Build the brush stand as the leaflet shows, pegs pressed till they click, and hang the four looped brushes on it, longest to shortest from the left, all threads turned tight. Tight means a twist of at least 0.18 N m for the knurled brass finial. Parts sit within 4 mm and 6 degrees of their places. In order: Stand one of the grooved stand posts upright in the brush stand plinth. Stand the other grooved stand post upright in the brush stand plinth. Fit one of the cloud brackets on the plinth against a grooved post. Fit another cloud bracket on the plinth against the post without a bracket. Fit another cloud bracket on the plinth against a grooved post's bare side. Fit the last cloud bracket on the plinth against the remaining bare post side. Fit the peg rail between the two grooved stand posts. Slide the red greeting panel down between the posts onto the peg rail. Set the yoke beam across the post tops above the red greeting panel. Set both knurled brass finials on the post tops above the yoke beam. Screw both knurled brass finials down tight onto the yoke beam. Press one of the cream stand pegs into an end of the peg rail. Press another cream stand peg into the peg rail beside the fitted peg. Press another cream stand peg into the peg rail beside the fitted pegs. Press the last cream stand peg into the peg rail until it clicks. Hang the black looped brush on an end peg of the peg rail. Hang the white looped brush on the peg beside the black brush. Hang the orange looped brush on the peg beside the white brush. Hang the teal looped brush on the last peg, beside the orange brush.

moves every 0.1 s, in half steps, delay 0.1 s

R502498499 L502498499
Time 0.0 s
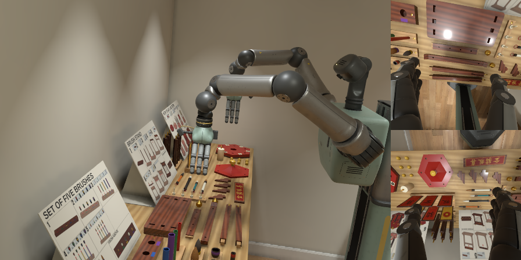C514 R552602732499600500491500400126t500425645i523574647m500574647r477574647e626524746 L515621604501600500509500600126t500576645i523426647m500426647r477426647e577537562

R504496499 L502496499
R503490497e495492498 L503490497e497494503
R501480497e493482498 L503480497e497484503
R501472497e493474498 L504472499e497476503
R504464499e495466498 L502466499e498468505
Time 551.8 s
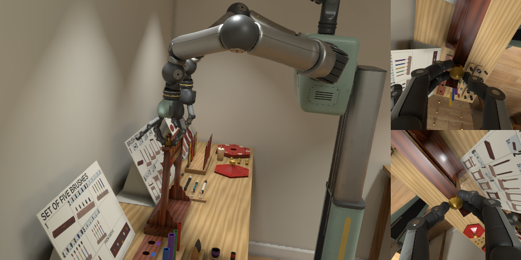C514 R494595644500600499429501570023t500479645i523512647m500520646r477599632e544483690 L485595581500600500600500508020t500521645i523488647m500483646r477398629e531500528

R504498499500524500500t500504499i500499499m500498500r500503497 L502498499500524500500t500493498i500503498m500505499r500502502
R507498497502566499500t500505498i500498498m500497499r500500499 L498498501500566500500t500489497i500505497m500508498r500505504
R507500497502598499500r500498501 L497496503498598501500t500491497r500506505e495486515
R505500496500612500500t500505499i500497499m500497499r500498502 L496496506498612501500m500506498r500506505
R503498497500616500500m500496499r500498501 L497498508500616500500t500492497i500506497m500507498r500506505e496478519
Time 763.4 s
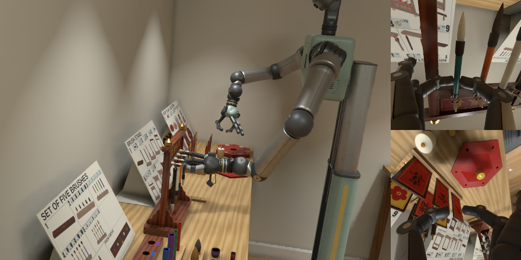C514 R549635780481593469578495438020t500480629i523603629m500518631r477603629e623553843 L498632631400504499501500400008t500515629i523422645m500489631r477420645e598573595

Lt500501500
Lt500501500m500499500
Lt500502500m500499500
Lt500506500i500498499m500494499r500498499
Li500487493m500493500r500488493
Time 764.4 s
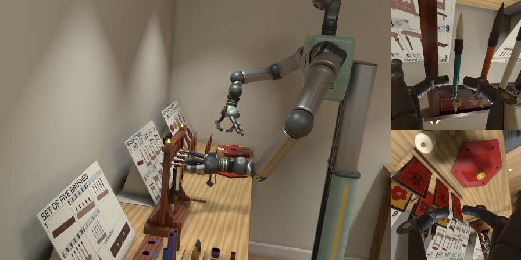C514 R549635780481593469578495438020t500480629i523603629m500518631r477603629e623553843 L498632631400504499501500400022t500521629i523402633m500481630r477401632e598573595

L515498501r500497498
L528498500i500497497r500498498
L539498500r500496496
L551496500e529506491
L569496502e546510487
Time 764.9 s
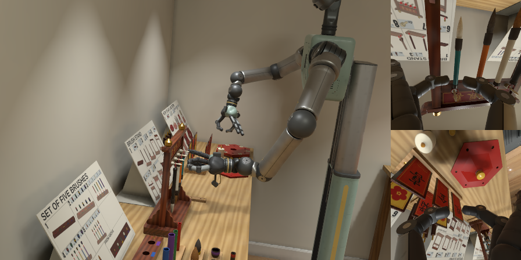C514 R549635780481593469578495438020t500480629i523603629m500518631r477603629e623553843 L504632631400504499501500400021t500520629i523400632m500481630r477399630e600573593

L581496499e556510483
L585496500e560510484
L577496499e556510490
L562496500e548508492
L539496500e531506497
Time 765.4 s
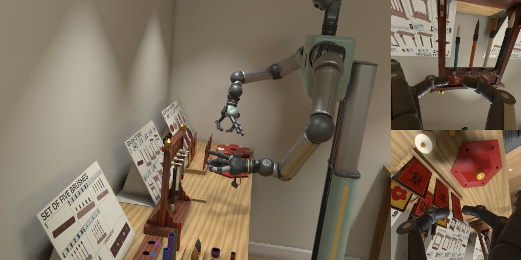C514 R549635780481593469578495438020t500480629i523603629m500518631r477603629e623553843 L525631631400504499501500400021t500520629i523400632m500481630r477397629e615575589

L518498502
L504500500
hold
hold
Lt500502502i500497497m500498502r500501501
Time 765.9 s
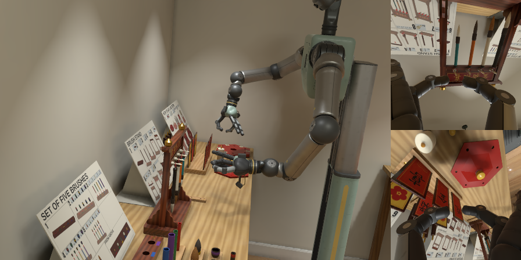C514 R549635780481593469578495438020t500480629i523603629m500518631r477603629e623553843 L528631631400504499501500400021t500520629i523400632m500481630r477397629e619575588

Lt500513511i500504503m500487511r500508506
Lt500532518i500513509m500466518r500518513
Lt500546515i500521512m500457514r500525515
Lt500543507i500516509m500461507r500522513
Lt500529500i500509504m500477500r500514507
Lt500516497i500506502m500488498
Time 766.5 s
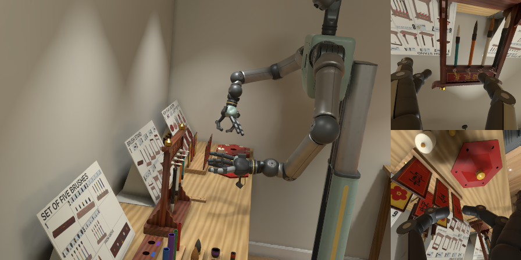C514 R549635780481593469578495438020t500480629i523603629m500518631r477603629e623553843 L528631631400504499501500400102t500559648i523420645m500440649r477419643e619575588

Lm500493498
hold
L496498489500502500500t500498499i500505500m500502499r500504500
L485500467500506500500t500494499i500508500m500508500r500508500e506482483
L474500442501514502500t500491500i500510500m500511500r500510500e505468473
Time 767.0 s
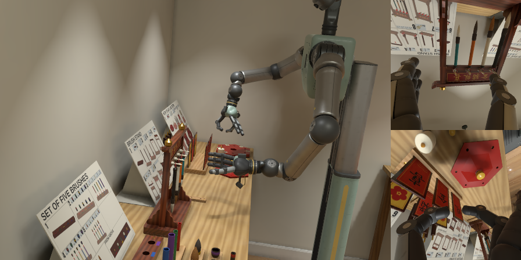C514 R549635780481593469578495438020t500480629i523603629m500518631r477603629e623553843 L528631630400504499501500400126t500574645i523427647m500427647r477426646e619575588

L463502420501520502500t500490500i500510500m500511500r500511500
L456502407500522500500t500491500i500510500m500511500r500511500
L452502403500522500500t500492500i500511500m500511500r500511500
L452500403500522500500t500494500i500511500m500511500r500511500
L455502404500522500500t500494500i500511500m500512500r500511500
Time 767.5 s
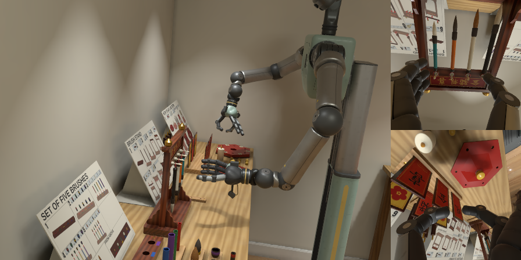C514 R549635780481593469578495438020t500480629i523603629m500518631r477603629e623553843 L517632610401502516484500401099t500561645i523442647m500444647r477443647e618566581

L459500415500520500500t500493500i500511500m500512500r500512500
L469500435500516500500t500492500i500511500m500512500r500512500
L480498458500510500500t500491500i500511500m500512500r500512500
L493500481t500491500i500512500m500512500r500512500
L501498497t500490499i500512500m500512500r500512500
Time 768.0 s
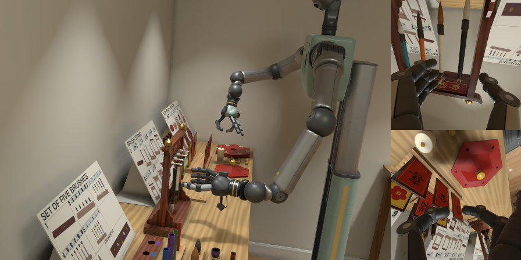C514 R549635780481593469578495438020t500480629i523603629m500518631r477603629e623553843 L507633590405502532468500405074t500552646i523458647m500461647r477460647e613569584

Lt500490499i500512500m500512500r500512500
Lt500490500i500512500m500512500r500512500
Lt500490500i500511500m500505500r500510500
Lt500489500i500506500m500505500r500505500
L501498502t500488500i500505500r500504500
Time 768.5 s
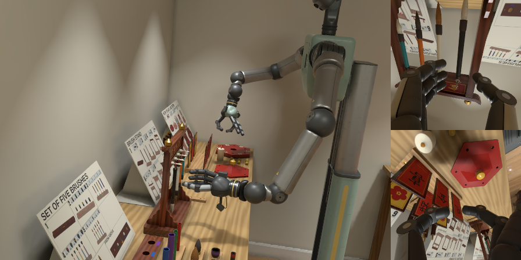C514 R549635780481593469578495438020t500480629i523603629m500518631r477603629e623553843 L507633590405502532468500405045t500539645i523475647m500477647r477476647e613569584

Lt500488500r500502500
Li500501500m500501500r500501500
L503496501t500497499i500503499m500503499r500502499
Lt500499500i500500499m500501500r500501500
L501498502t500496500
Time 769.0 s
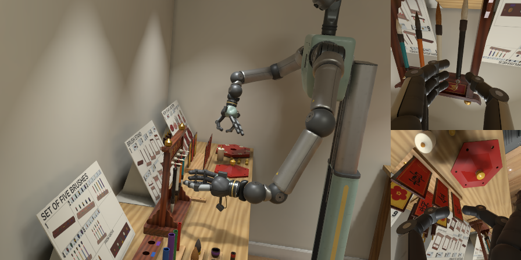C514 R549635780481593469578495438020t500480629i523603629m500518631r477603629e623553843 L507633590405502532468500405029t500526645i523480647m500480647r477480647e613569584

L493498503t500498500i500501500
L483496506t500494498i500502499m500502499r500502499
L473494508t500498500i500500501m500499500r500499500
L469496509501500497500t500498500i500499500m500501500r500501500
L473496508t500496499i500501500m500502500r500502500
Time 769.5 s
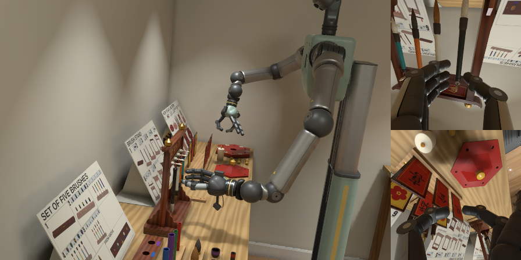C514 R549635780481593469578495438020t500480629i523603629m500518631r477603629e623553843 L503632591405502532468500405023t500522644i523481646m500481646r477481646e611569586

L481498505t500501500i500499500m500499500r500499500
L482496504t500500501
L482498504t500501501
L484498504
L489498504
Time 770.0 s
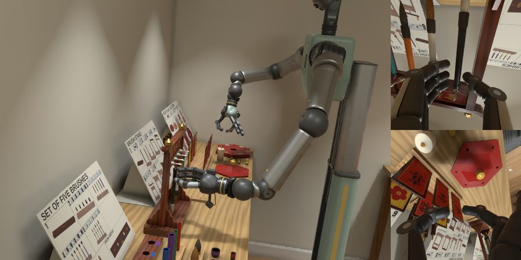C514 R549635780481593469578495438020t500480629i523603629m500518631r477603629e623553843 L497632592405503532468501405024t500522645i523480646m500480646r477480646e608570588

hold
hold
Lt500498500i500501500m500501500r500501500
Lt500495500i500504500m500505500r500504500
hold
Lt500495500i500504500r500504500
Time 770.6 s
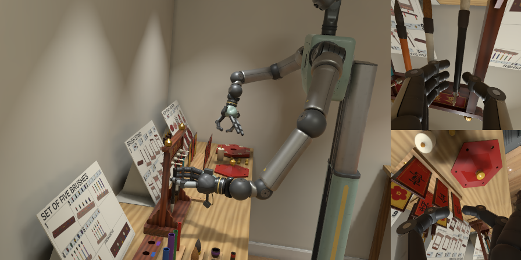C514 R549635780481593469578495438020t500480629i523603629m500518631r477603629e623553843 L495632592405503532468501405022t500520645i523481646m500481646r477481646e607571588

Lt500495500i500504500m500505500r500504500
Lt500495500i500504500m500505500r500504500
Lt500499500i500505500r500504500
Li500499500m500499500r500504500
Lt500500499r500505500
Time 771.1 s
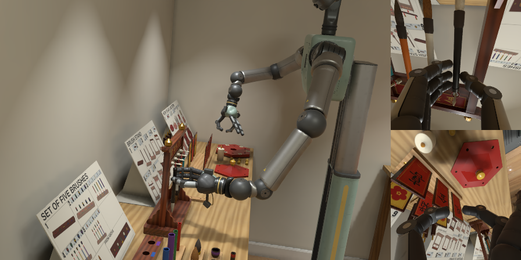C514 R549635780481593469578495438020t500480629i523603629m500518631r477603629e623553843 L495632592405503532468501405012t500516646i523486647m500486647r477486646e607571588

Lt500495498i500502499m500502499r500500499
Lt500491497i500505499m500505499r500501499
L502498499t500488496i500507498m500507498r500503498
Lr500505498
Li500504499
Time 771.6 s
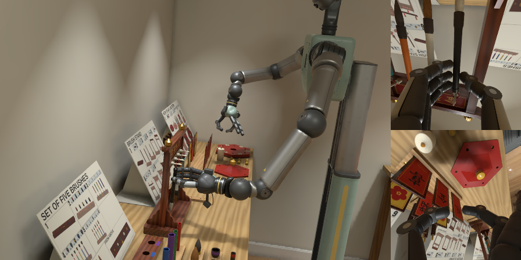C514 R549635780481593469578495438020t500480629i523603629m500518631r477603629e623553843 L495632592405503532468501405011t500515645i523487646m500486647r477487646e607571588

Lm500507498
hold
hold
L503494501
L503492501
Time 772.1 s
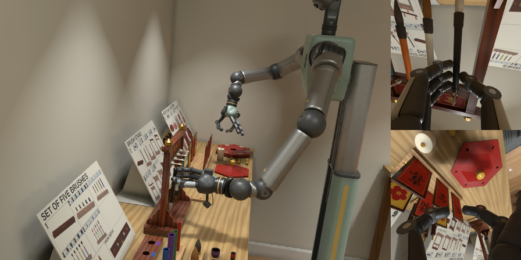C514 R549635780481593469578495438020t500480629i523603629m500518631r477603629e623553843 L495632592405503532468501405010t500514645i523487647m500487647r477487646e607571588

L504494500i500505499
L507498502t500495498i500503499r500502500
Lt500505503i500499501m500499501r500497502
L504500500t500501503i500502501m500503501r500500502
Lr500502501
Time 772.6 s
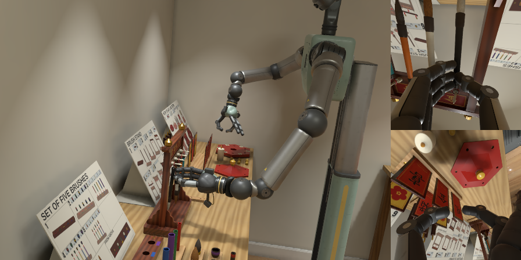C514 R549635780481593469578495438020t500480629i523603629m500518631r477603629e623553843 L495632592405503532468501405000t500507642i523492645m500491646r477491645e607570587

L503498501t500498501i500504500m500504500r500504500
Lt500497500i500504500m500503500r500505500
Lt500497499i500501500m500502499r500501500
Lt500494497i500502499m500505498r500502499
L504498500t500492497i500503499m500506498r500503499
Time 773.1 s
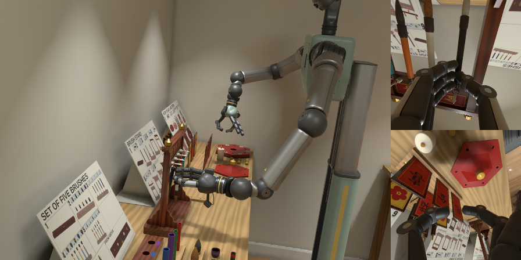C514 R549635780481593469578495438020t500480629i523603629m500518631r477603629e623553843 L496632592405503532468501405000t500508645i523495647m500493647r477494647e607570588

L506498500t500493497r500502499
hold
L506496500t500495498
L506496500
L506498500
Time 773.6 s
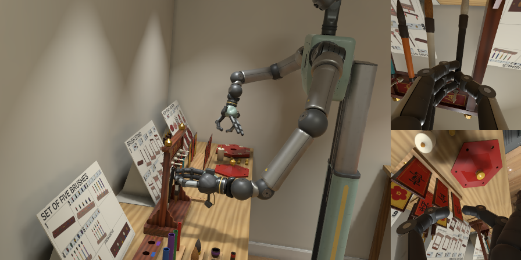C514 R549635780481593469578495438020t500480629i523603629m500518631r477603629e623553843 L496632592405503532468501405000t500506644i523497646m500492648r477496645e608570587

L506498500
Lt500498498i500497500m500504498r500498500
Lt500506500i500491501m500497499r500492501
Lt500513500i500486501m500491499r500487501
Lt500513501i500486501m500490499r500487501
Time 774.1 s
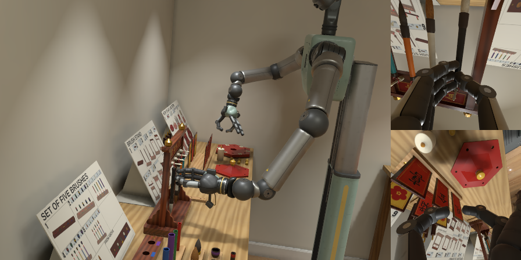C514 R549635780481593469578495438020t500480629i523603629m500518631r477603629e623553843 L497632592405503532468501405000t500507644i523495646m500492647r477494645e608570587

Lm500491500
hold
hold
hold
L499498503
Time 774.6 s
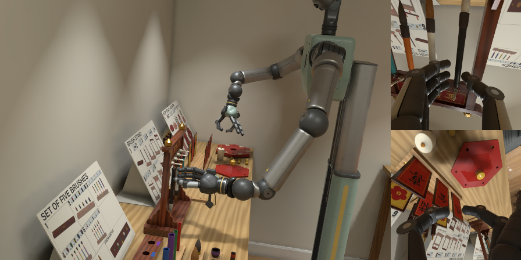C514 R549635780481593469578495438020t500480629i523603629m500518631r477603629e623553843 L497632592405503532468501405020t500520645i523481647m500482647r477482646e608570587

L493498503
L491498504
L491498504501498502500
L491500504
L491500504
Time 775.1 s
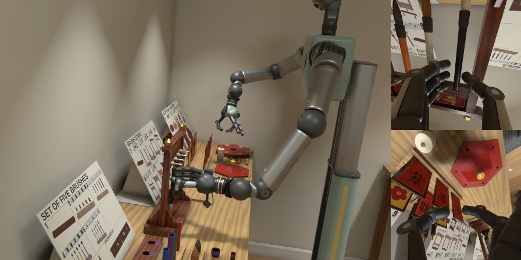C514 R549635780481593469578495438020t500480629i523603629m500518631r477603629e623553843 L495632592405502532468501405021t500520645i523481647m500481647r477482646e607571588

L492498501498500501500
L494498502
hold
hold
hold
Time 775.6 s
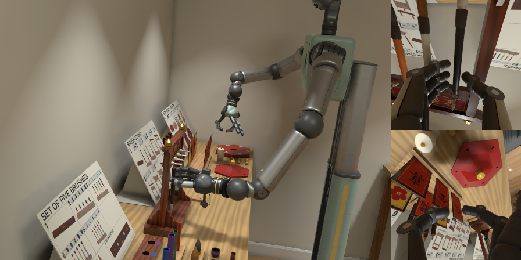C514 R549635780481593469578495438020t500480629i523603629m500518631r477603629e623553843 L492633593405502532468500405021t500520645i523481647m500481647r477482646e606573590

hold
hold
hold
hold
L506496500i500501500
L508496499t500497500i500502500m500502500r500501500
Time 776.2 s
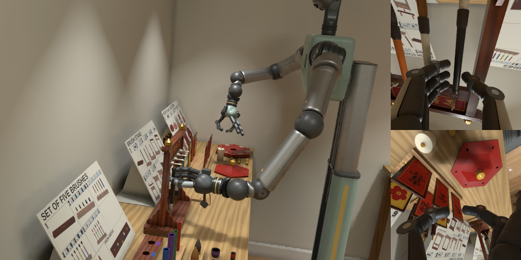C514 R549635780481593469578495438020t500480629i523603629m500518631r477603629e623553843 L493633592405502532468500405021t500520645i523481647m500481647r477482646e606573590

Lt500494500i500505500m500505500r500505500
L504498500i500505500
Lt500494500i500505500m500505500r500505500
Lt500499500i500501500m500505500r500505500
Lm500501500r500505500
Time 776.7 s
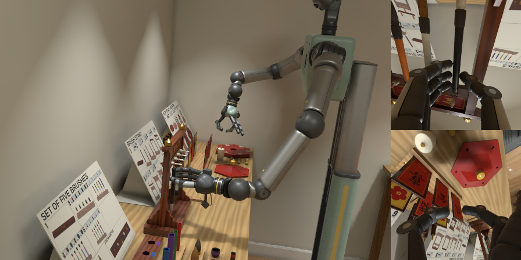C514 R549635780481593469578495438020t500480629i523603629m500518631r477603629e623553843 L494632592405502532468500405013t500516646i523485647m500485647r477486647e606572590

Lt500495498i500502499m500502499r500501499
Lt500491497i500504499m500503499r500501499
hold
L503494501m500503499r500502499
Lm500504498r500503499
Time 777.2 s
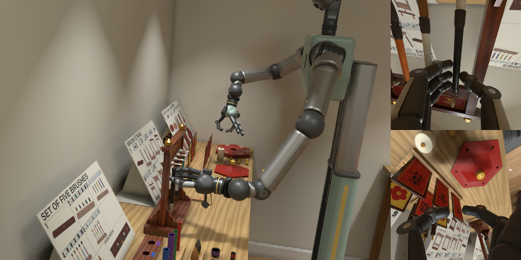C514 R549635780481593469578495438020t500480629i523603629m500518631r477603629e623553843 L494632592405502532468500405011t500515646i523486647m500486647r477486647e606572590

L506494500
L509496501
L511496500
L510498498
L508500499
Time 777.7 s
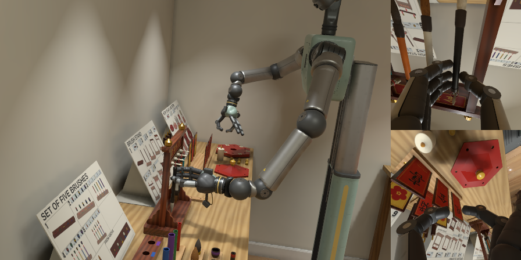C514 R549635780481593469578495438020t500480629i523603629m500518631r477603629e623553843 L495632592405502532468500405011t500515646i523486647m500486647r477486647e607571588

L504502500t500495498i500503499m500503499r500503499
Lt500498500i500501500m500501500r500501500
Lt500501500i500499500m500499500r500499500
hold
Lt500501500i500499500m500499500r500499500
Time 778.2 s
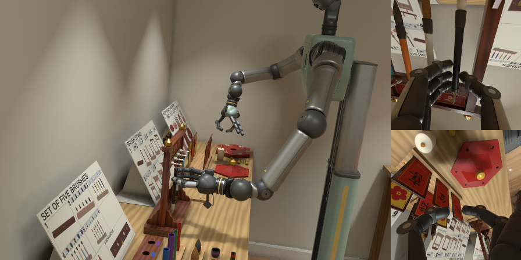C514 R549635780481593469578495438020t500480629i523603629m500518631r477603629e623553843 L495632592405502532468500405013t500516646i523485647m500485647r477486647e607572589

Li500499500m500499500r500498500
Lt500503500i500497500m500497500r500497500
Lt500505500i500495500m500496500r500496500
Li500497500
Lt500503499m500499500r500499500
Lt500501499
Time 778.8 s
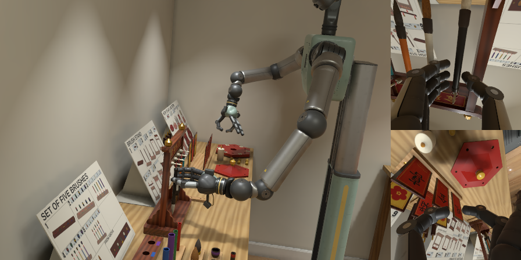C514 R549635780481593469578495438020t500480629i523603629m500518631r477603629e623553843 L495632592405502532468500405022t500520646i523481647m500481647r477481647e607572589

Lt500500499i500501499
hold
hold
hold
hold
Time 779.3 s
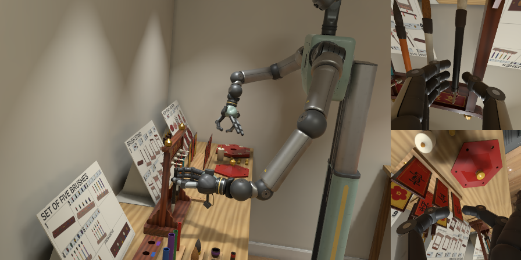C514 R549635780481593469578495438020t500480629i523603629m500518631r477603629e623553843 L495632592405502532468500405022t500521645i523482646m500481647r477481647e607572589

hold
hold
hold
L510498498
L519496495
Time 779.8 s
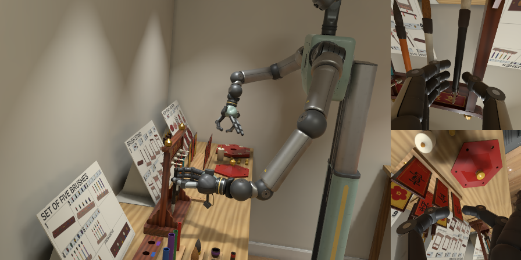C514 R549635780481593469578495438020t500480629i523603629m500518631r477603629e623553843 L495632592405502532468500405022t500521645i523482646m500481647r477481647e607572589

L529496491
L540496487t500501500i500498501m500498500r500498500
L558498483t500505500i500495501m500495500r500495500
L572496477t500508500i500491500m500492500r500492500
L583496475t500511500i500489500m500490500r500490500
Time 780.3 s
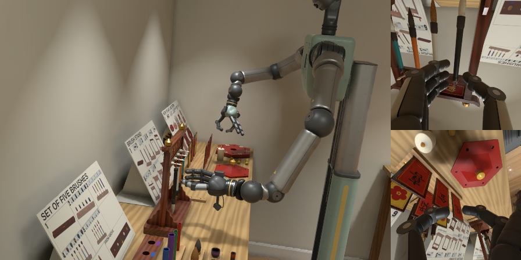C514 R549635780481593469578495438020t500480629i523603629m500518631r477603629e623553843 L506632588405502532468500405026t500523645i523479647m500479647r477479647e613569585

L583496475
L569496478501500502500
L551496483
L528498494
hold
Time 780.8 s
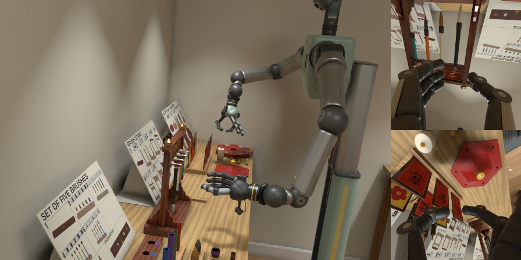C514 R549635780481593469578495438020t500480629i523603629m500518631r477603629e623553843 L524632582405502532468500405044t500532645i523470647m500470647r477470647e622565580

hold
hold
hold
hold
hold
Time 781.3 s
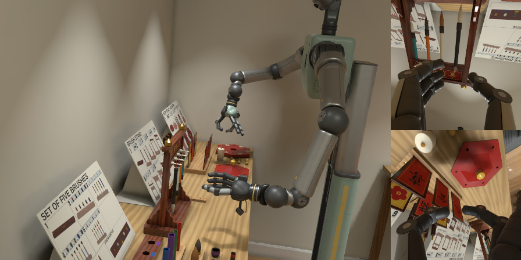C514 R549635780481593469578495438020t500480629i523603629m500518631r477603629e623553843 L524632583405502532468500405045t500532645i523470647m500470647r477470647e622566580

hold
hold
hold
hold
hold
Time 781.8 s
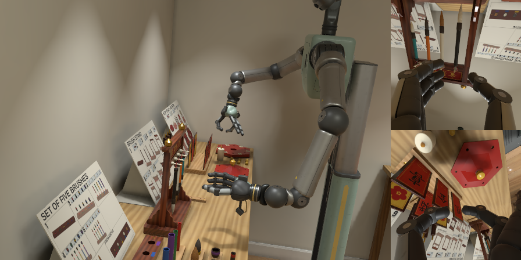C514 R549635780481593469578495438020t500480629i523603629m500518631r477603629e623553843 L524632583405502532468501405045t500532645i523470647m500470647r477470647e622566580

done
